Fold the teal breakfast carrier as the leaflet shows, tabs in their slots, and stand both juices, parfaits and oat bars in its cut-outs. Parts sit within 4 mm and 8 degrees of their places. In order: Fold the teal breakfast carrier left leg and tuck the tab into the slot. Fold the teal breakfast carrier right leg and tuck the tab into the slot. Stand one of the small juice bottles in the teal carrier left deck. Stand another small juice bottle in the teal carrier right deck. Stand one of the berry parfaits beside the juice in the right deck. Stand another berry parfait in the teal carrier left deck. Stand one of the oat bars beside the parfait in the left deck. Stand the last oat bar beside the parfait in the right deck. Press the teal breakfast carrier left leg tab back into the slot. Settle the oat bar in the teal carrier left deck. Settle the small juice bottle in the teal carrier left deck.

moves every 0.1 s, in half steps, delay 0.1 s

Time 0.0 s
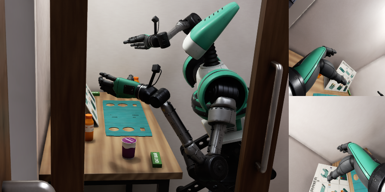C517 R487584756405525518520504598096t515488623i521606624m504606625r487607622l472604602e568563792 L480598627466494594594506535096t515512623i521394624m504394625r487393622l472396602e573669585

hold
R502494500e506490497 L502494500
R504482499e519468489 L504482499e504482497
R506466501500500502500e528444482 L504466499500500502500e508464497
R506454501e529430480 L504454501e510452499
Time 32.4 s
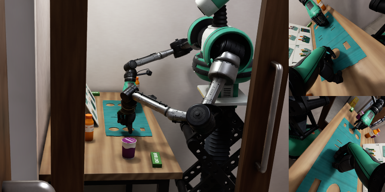C517 R495670749497600508512508401014t515532624i521561625m504562625r488562622l472564609e557600813 L496672672502600491511491401035t515487613i515418614m506457574r490460566l479461560e561628603

L498508500512498502500
L498508500512498502500
L498506500508500503500
hold
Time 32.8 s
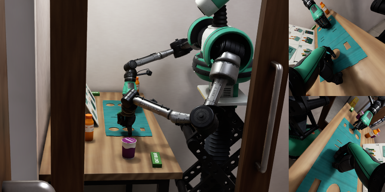C517 R495670749497600507512508401014t515532624i521561625m504562625r488562622l472564609e557600813 L496674672500600501512501401038t515490614i515417615m506457574r490460566l479461560e565629602

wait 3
L498502500500500498500
hold
L498502500
hold
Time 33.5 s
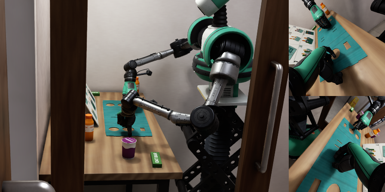C517 R495670749497600507512508401014t515532624i521561625m504562625r488562622l472564609e557600813 L496674672500600501512501401038t515490614i515417615m506457574r490460566l479461560e565629602

Ri501518503
hold
L498504500
L498506500
L498508500
Ri500518503 L498508500
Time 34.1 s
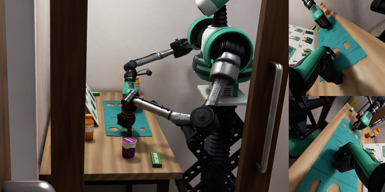C517 R495670749497600507512508401014t515532624i521561625m504562625r488562622l472564609e557600813 L496675672500600501512501401038t515490614i515417615m506457574r490460566l479461560e565629602

L498510500t500500501
L498508500t501500501
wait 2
L498512500t500498497i500502497
L498516500t501494499i501506499m500500499r500500499l500500499
Lt501487498i502513498m500500497r500500497l500500497
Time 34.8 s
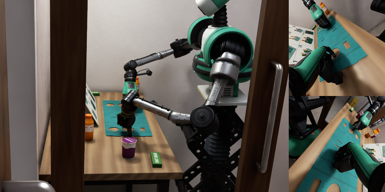C517 R495670749497600508512508401014t515532624i521561625m504562625r488562622l472564609e557600813 L496675672500600501512501401038t515490613i515417614m506457574r490460566l479461560e565629602

Lt502480496i503519495l501500497
Ri501518503 Lt501482496i502517495m500500497r500500497
Lt501489498i501511497m500500497r500500497l501499498
Lt501493499i501506498m500500497l501500498
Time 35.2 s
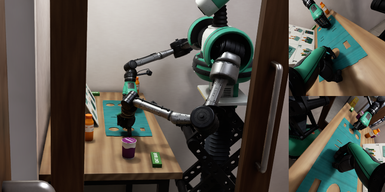C517 R495670749497600507512508401014t515532624i521561625m504562625r488562622l472564609e557600813 L496675672500600501512501401027t515482611i516425612m506457571r490460563l479461557e565629602

Lt500496500i500502500m500500497r500499497l500500498
Lt500500501i500499500r500499499l500499499
Lm500499500l500499500
hold
Lm500500502r500500501l500501502
hold
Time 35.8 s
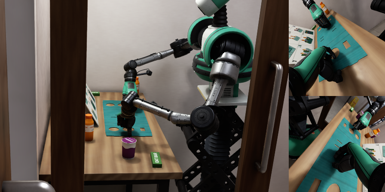C517 R495670749497600507512508401014t515532624i521562625m504562625r488562622l472564609e557600813 L496675672500600501512501401028t515483611i516424612m506456569r490459561l478460555e565629602

Lr500500501
hold
Ri501519503 L498504500t500500501
L498498500r500500499l500500499
Lt500501502i500499502
Lt500503499i500496500m500500505r500500504l501500504
Lt500500498i500500499m500500504r500500504l501500503
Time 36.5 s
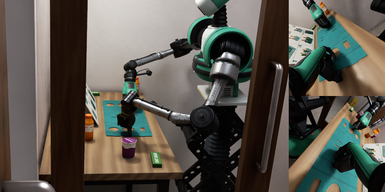C517 R495670749497600507512508401014t515532624i521562625m504562625r488562622l472564609e557600813 L496675672500600501512501401029t515483612i516423613m506456570r490460561l478461556e565629602

L498504500t500498498i500502498m500500501r500500501l501500500
L498508500t500497499i500504499m500500497r500500497
L498510502t501502497i500498497m500500501r500500502l500500501
L498510500t500501500i500499500r500500503
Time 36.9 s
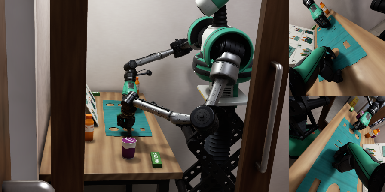C517 R495670749497600508512508401014t515532624i521562625m504562625r488562622l472564609e557599813 L496676672500600501512501401028t515483610i516424611m506456571r490460563l479461557e565629602

Ri500518503 L498510500t500499500i500501500m500500501r500500501l500500501
Lt500497500i500502499m500500498l500500499
Lt500497499r500500498
L498510500l500500498
Lm500500499r500499498
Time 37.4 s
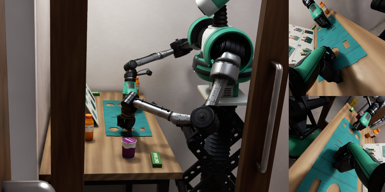C517 R495670749497600508512508401014t515532624i521561626m504562625r488562622l472564609e557600813 L496676672500600501512501401029t515483608i516423609m506456571r490460564l478461558e565629603

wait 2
Lt501496499i501504498
hold
Lt501494498i501505498
hold
Ri501519503
hold
Li501507499m500500499
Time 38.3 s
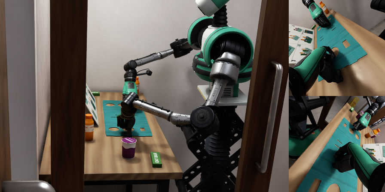C517 R495670749497600508512508401014t515532624i521561626m504562625r488562622l472564609e557599813 L496677672500600501511501401028t516483607i516422608m506456570r490459562l478460556e565629603

Lt501493499i501508499r500500499l501499499
L501504504
Lt501492498i501509498m500500498r500500499
L500502502
hold
Lt501490498i501511497r500500499l500500499
Ri500519502 L499500504
L499498504t501489497i502512496m500500499r500499498l500500499
R502520502 L498498502
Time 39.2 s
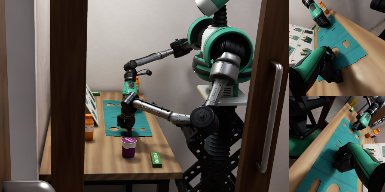C517 R495670749497600508512508401014t515532624i521562625m504562625r488562622l472564609e557599813 L496676672500600501511501401028t516483607i516423608m506456568r490459560l479460555e565629603

L498496502t501487496i502513496m500499498l500500499
hold
Lt501486496i502514495r499500499l500499499
Ri501518503
Lt501485495i502515494m500500499r500500499l500499499
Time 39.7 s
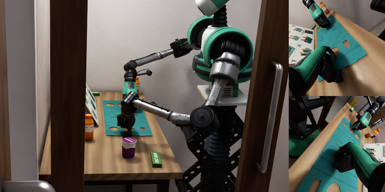C517 R495670749497600508512508401015t515532624i521562625m504562625r488562622l472564609e557599813 L496676672500600501511501401029t516483608i517423608m506455566r490458558l478459553e565629602

hold
L499494504498500500500t501483495i502517494m500500498r500499499
Ri501517504 L499488504494500499500
L499482506490500497500t502482494i503518493r500499498l500500499
L499478508485500496500
L498472512479502497500
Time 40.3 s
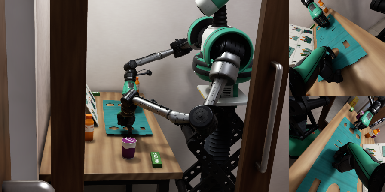C517 R495670749497600508512508401014t515532624i521561626m504562625r488562622l472564609e557599813 L496674672501600496511496401028t516482608i516423609m506455564r490457557l478459552e563629603

Ri500518502 L498464516475502495500
L497456523471500494500
L496454527467500495500
R500520502 L494452531465500495500
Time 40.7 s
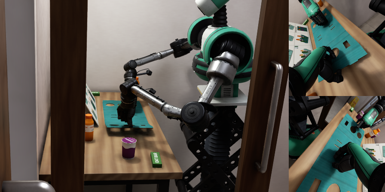C517 R495670749497600508512508401014t515532624i521561626m504562625r488562622l472564609e557599813 L496667673504597477511477403028t517483608i517423609m506455564r490457556l478459551e555626606

L495454535465500495500
Ri500519502 L495458539465500495500
L495462539469500496500
L496476529482500499500e464478531
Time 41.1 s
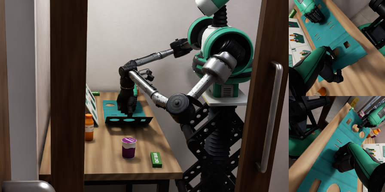C517 R495670749497600508512508401014t515532624i521561625m504562625r488562622l472564609e557599813 L495657677507587452510451413028t517483608i517424609m506455564r490457556l478459551e542622616

hold
Ri500518503
hold
L498500500500500500500
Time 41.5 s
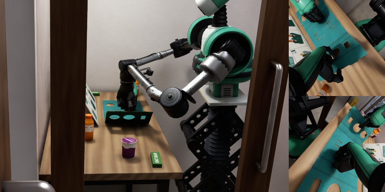C517 R495670749497600508512508401015t515532624i521562625m504562625r488562622l472564609e557599813 L495654679507583444510444418028t517483608i517424609m506455564r490457556l478459551e537619620

hold
Ri500517504
R502520500
L498500500500500500500
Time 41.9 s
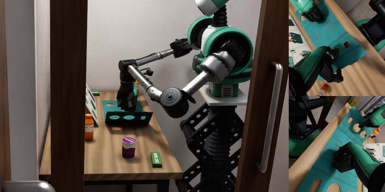C517 R495670749497600508512508401015t515532624i521562625m504562625r488562622l472564609e557599813 L495654679507582444510443418028t517482608i517423609m506455564r490457556l478459551e537619620

hold
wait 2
R500522502i501519502 Lt501483495m500500499l500500499
Lt500492498i500509497
Lt500501500i500500501m500500501l500500501
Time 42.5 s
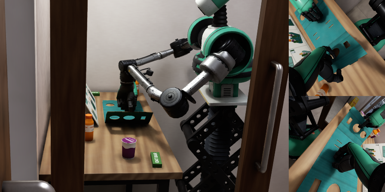C517 R495670749497600507512508401014t515532624i521561626m504562625r488562622l472564609e557599813 L495654679508582443509443419028t517482608i517423610m506455563r490457556l478459551e537619620

Li500499502m500500501l500500501
R502520500 Lt499502501i500498503
Lt499508507i499493509m500501504r500502503l501501502
Lt499508508i499494506m500500506r500503504l501501503
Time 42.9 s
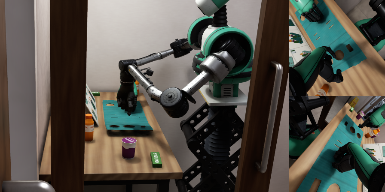C517 R495670749497600508512508401014t515532624i521562625m504562625r488562622l472564609e557599813 L495654679507582444510443418029t516483608i517422612m506455564r490457556l477459552e537619620

Ri500518503 Li499497502m500500506r500502507l501503504
Li499499499m500500506l501502503
Lr500500504l501502503
Ll501500502
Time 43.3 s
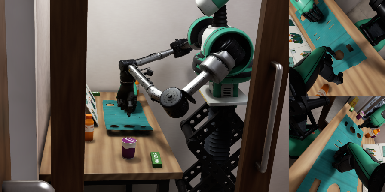C517 R495670749497600508512508401014t515532624i521561625m504562625r488562622l472564609e557599813 L495654679507582444510443418040t516491616i515416617m506456571r490460563l478461556e537619620

Lm500500501r500500502
Ll500500501
Lt499500499i500500499m500500501l500499502
L505508495518502501500t499498500i500502500
L516516486543502506500t500494500i501506500m500500499r500500499l500499500
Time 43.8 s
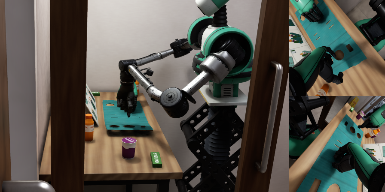C517 R495670749497600508512508401014t515532624i521561625m504562625r488562622l472564609e557599813 L495654679507582444510443418040t515491615i515416617m506456574r490460566l479462559e537619620

L525522474558500508500t500496493i500504493m500501500r500500501l500500501
L528526468562500509500t501495499i501505499m500500499r500500499l500500499
L525530466562500509500t500502497i500498497m500500501r500500501l500500501
L524534468560500510500t500499498i500500498
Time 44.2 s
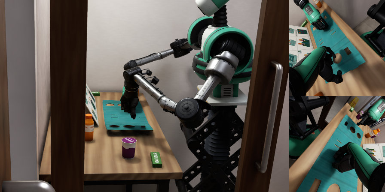C517 R495670749497600508512508401014t515532624i521561625m504562625r488562622l472564609e557599813 L500659676503598479510479403031t515485611i515421613m506457574r490460566l479461559e554625604

Ri500519503 L523542475558500508500t500496498i500504497m500500499r500500499l500500499
L521554481556500508500t500499497i500500497m499500500r499500500l501500500
L515554490545500506500t501498496i501502496m500500501
L508542501531500504500m500500501r500500501l500500501
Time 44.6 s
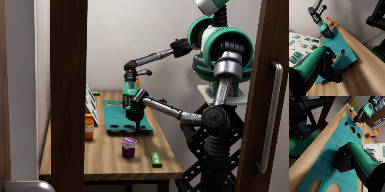C517 R495670749497600508512508401014t515532624i521561625m504562625r488562622l472564609e557599813 L505668672497597522510522403028t515483610i516423610m506456573r490460565l479461559e576627595

Ri501519503 L500524514516500502500t501497498i501503499
L497512525t501495499i500505500
L495506523492498499500
L495506521482498499500t500497500i500505500
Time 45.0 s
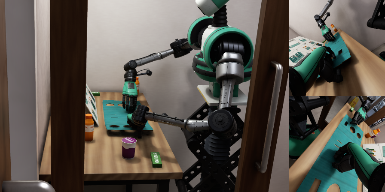C517 R495670749497600508512508401014t515532624i521561625m504562625r488562622l472564609e557599813 L506673675496593536510537407025t516481606i517426608m506456575r490460566l478461560e581630597

L496506515473500496500t500498500
L499506510463502493500
L499506506459500494500i500503499m500500499r500500499l501500499
L499506506459500494500t500493498i501507498m500500497r500500497l501500497
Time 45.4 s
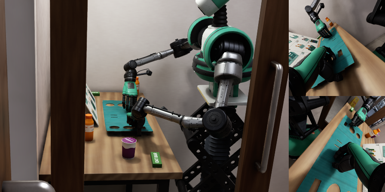C517 R495670749497600508512508401014t515532624i521561625m504562625r488562622l472564609e557599813 L506674677498598518510518402021t517479607i517431607m506456575r490460566l478461560e575629598

Ri500520503 L499506506459500494500t501489496i502510497
L499502508459500494500t500490497i501508499m500500497r500500497l501500497
L498498512461500493500t501490496i501509499m500500497r500500497l501500497
L497494521461500493500t501490497i500503502m500500497r500500497
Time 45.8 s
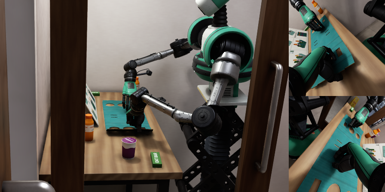C517 R495670749497600508512508401014t515532624i521561625m504562625r488562622l472564609e557599813 L506675677501599489511489401016t517478607i519438603m506456571r490460563l479461557e566629602

L496492527467500495500t501492498i500500503m500500497r500500497l500500498
L495490535481500497500t500495498i499497503m500500497r500500497l500500498
L496490543496500499500t500497498i499495503m500500497l500499498
Ri501521503 L496494545506500501500t500498498i499493502m500500506r500500506l500500505
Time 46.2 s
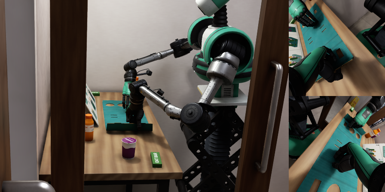C517 R495670749497600508512508401014t515532624i521561625m504562625r488562622l472564609e557599813 L505672680503595468510468406013t517476608i518439606m506456567r490460559l479461554e557629609

L497498537510500501500t499498497i499493501m500501507
Ri501522503 Lm500500506r499499505
L497500510t499496496m500499503r500500502l500500502
Lt499496497r500500501
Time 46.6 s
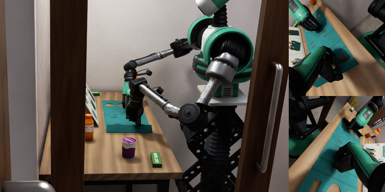C517 R495670749497600508512508401014t515532624i521561625m504562625r488562622l472564609e557599813 L505671686503596472511472405018t517477607i517431607m506457573r490460565l479461559e556630612

Ri501522503
L498500500
hold
hold
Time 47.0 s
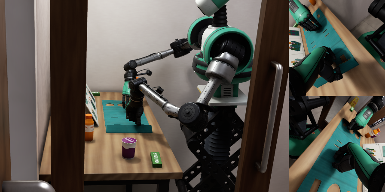C517 R495670749497600508512508401014t515532624i521561625m504562625r488562622l472564609e557599813 L505671686503596472511472405017t517475605i517431607m506456574r490460566l479461559e555630612

hold
hold
L498504498498500498500t500498500
L497504496
Ri501523503
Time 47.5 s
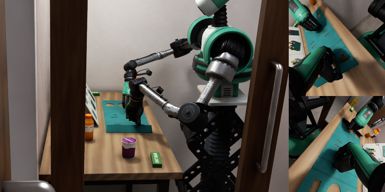C517 R495670749497600508512508401014t515532624i521561625m504562625r488562622l472564609e557599813 L505671685503596472511472405016t517475605i517431607m506456574r490460566l479461559e555630612

hold
Lt500499501
hold
L498504498t500500501i500503500
